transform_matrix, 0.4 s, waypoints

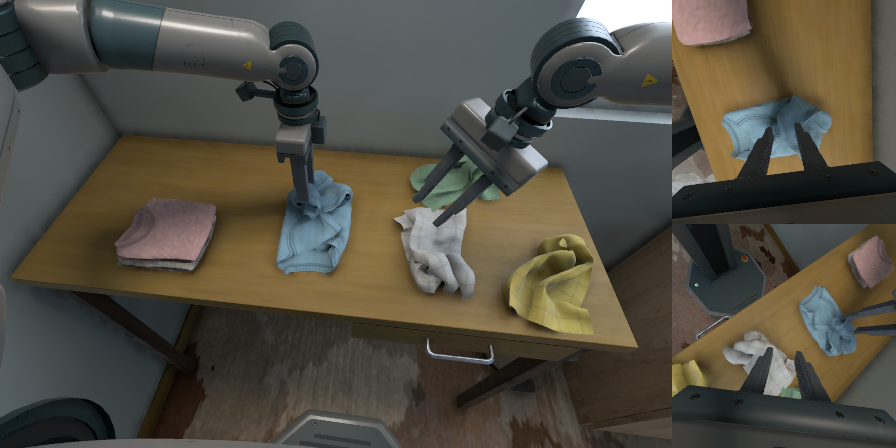R 495 -105 997, 0 34 -94, 70 67 24, 40. L 578 125 930, 0 -1 -100, 100 -2 0, 40. Base. Head 7 53. Camera 130 8 1413, 60 7 -80, 12 -99 0
right matrix: -0.715 0.699 -0.005 0.495 0.656 0.673 0.340 -0.105 0.241 0.240 -0.940 0.997; gripper: 0.040
left matrix: 0.022 1.000 -0.001 0.578 1.000 -0.022 -0.005 0.125 -0.005 -0.001 -1.000 0.930; gripper: 0.040
base: 0.000 0.000 0.000
head: 0.122 0.920

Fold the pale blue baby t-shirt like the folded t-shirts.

right matrix: -0.715 0.699 -0.005 0.495 0.656 0.673 0.341 -0.106 0.241 0.240 -0.940 0.997
left matrix: -0.003 1.000 -0.004 0.575 1.000 0.003 0.004 0.123 0.004 -0.004 -1.000 0.883
head: 0.120 0.919
